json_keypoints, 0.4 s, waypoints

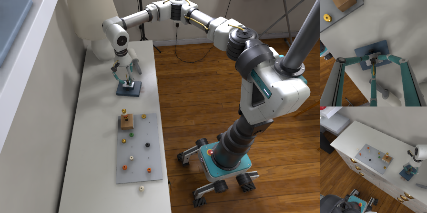R 524 -406 869, 0 0 -100, 37 -93 0, 32, tips 0 -22 199, 20 11 199, -19 11 199. Camera 533 337 1689, -14 -54 -83, -96 26 -1
{"arm": {"points": [523.6, -405.6, 988.8, 514.2, -381.7, 868.7, 533.7, -430.1, 868.9], "thumb": [0.0, -22.5, 199.2], "index": [19.9, 10.9, 199.3], "middle": [-19.2, 11.3, 199.4]}}

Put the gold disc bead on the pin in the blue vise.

{"arm": {"points": [520.8, -393.3, 1090.4, 515.1, -368.0, 970.4, 527.3, -418.7, 970.5], "thumb": [0.0, -23.0, 198.9], "index": [20.0, 10.6, 199.2], "middle": [-19.9, 11.3, 198.9]}}
